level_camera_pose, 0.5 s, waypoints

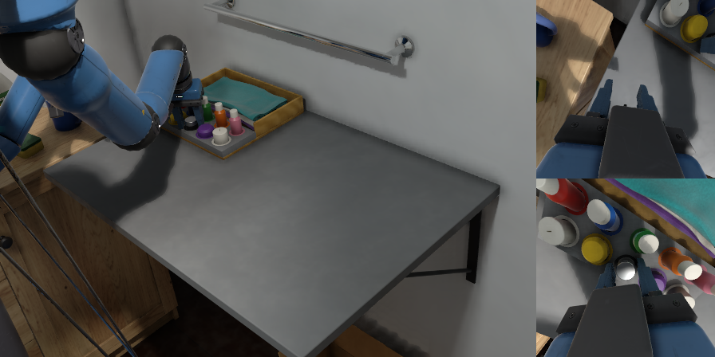R -292 804 1450, 2 97 24, 99 0 -10, 41. L -513 754 1425, 18 93 33, 88 0 -48, 46. Base. Camera 846, -7 57 82, 99 12 0
R427701612502597524599500490041 L372688606518593533588500452046 B500500500

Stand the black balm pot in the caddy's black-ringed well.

R427689611502597524599500490041
